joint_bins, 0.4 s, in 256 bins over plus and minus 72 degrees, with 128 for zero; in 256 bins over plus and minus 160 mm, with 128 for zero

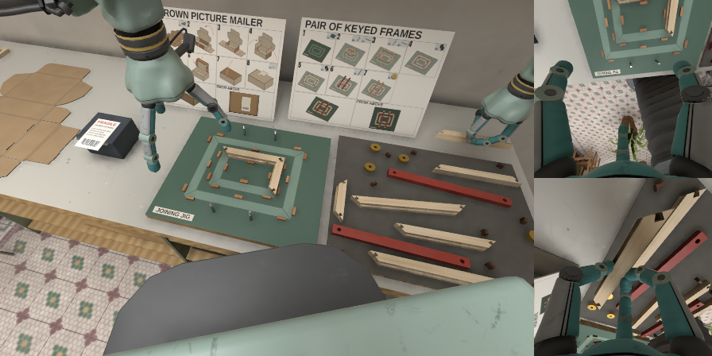R joints 68 68 -65 55 -134 108 -26, 463 -646 107, 0 0 -100, -92 39 0, 12, tips 0 -22 145, 4 8 143, -6 8 142. L joints 108 27 -93 108 -109 110 -45, 443 83 280, 0 0 -100, 0 -100 0, 142, tips 0 82 147, 71 -41 147, -71 -41 147. Torso joints 440. Base. Head -10 55. Camera 96 -18 604, 56 -9 -83, -17 -99 0

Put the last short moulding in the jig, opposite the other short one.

128 128 128 130 127 129 129 33 128 128 128 128 128 128 128 128 128 128 129 128 128 128 128 127 255 128 128 128 128 128 128 128 128 128 128 144 174 128 128 128
